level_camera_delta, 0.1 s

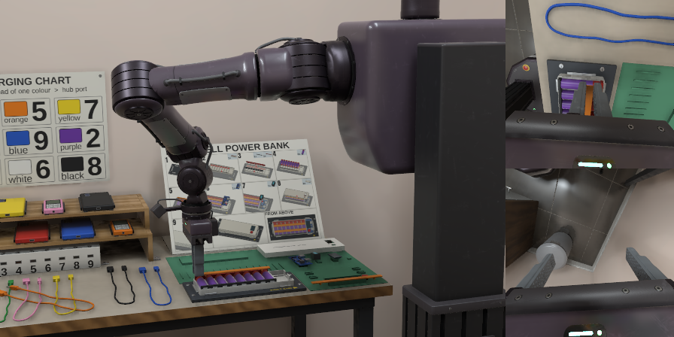R 497 402 2008, 0 100 0, -66 0 75, 110. L -129 528 1628, 0 100 0, -26 0 97, 11. Base. Camera 576, 0 18 98, 100 1 0

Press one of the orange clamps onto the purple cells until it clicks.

R500500500 L501500500500500500489 B500500500
